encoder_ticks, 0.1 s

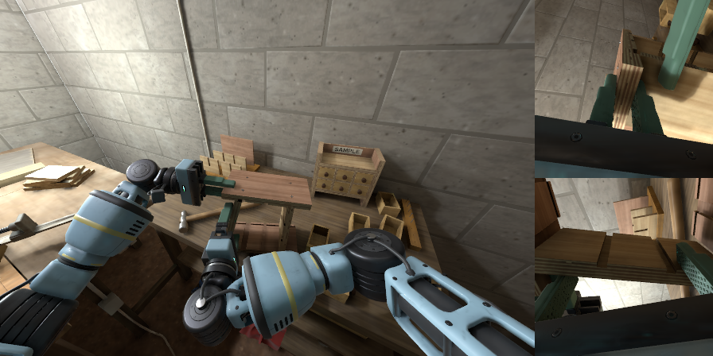R joints 96 -1 -102 99 -18 -108 6, 535 64 956, 100 -9 -3, -4 -5 -100, 110. L joints 79 24 -33 78 122 -77 27, 563 61 1055, -15 -98 -11, 1 11 -99, 18. Torso joints 407. Base. Head -4 35. Camera 201 -7 1331, 82 -6 -57, -7 -100 0
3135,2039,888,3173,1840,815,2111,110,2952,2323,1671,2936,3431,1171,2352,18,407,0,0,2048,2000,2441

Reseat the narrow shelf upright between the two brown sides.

3118,2041,903,3170,1824,809,2159,110,2956,2331,1676,2927,3436,1158,2346,0,407,0,0,2048,2002,2441
